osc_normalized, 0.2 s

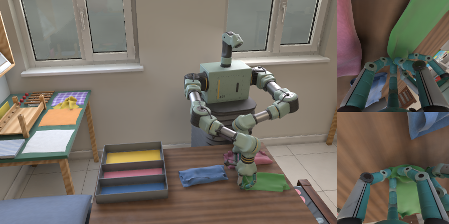R 636 -131 17, 0 0 -100, -52 85 0, 17, tips 0 -13 147, 17 10 147, -14 8 147. L 557 -106 35, 51 -14 -85, 67 69 28, 4, tips 0 13 147, 7 -5 147, -8 -3 147. Base. Camera 1580 -696 973, -86 18 -47, 22 98 -2

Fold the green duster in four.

[0.002, 0.002, 0.001, 0.000, 0.000, 0.000, 1.00, 0.000, 0.022, 0.001, 0.011, 0.008, -0.003, 0.012, -0.006, 0.001, 0.000, 0.000, 0.000, 0.000, 0.000, 0.000, 1.00, 0.000, 0.000, 0.000, 0.000, 0.000, 0.000, 0.000, 0.000, 0.000, 0.000, 0.000, 0.000]
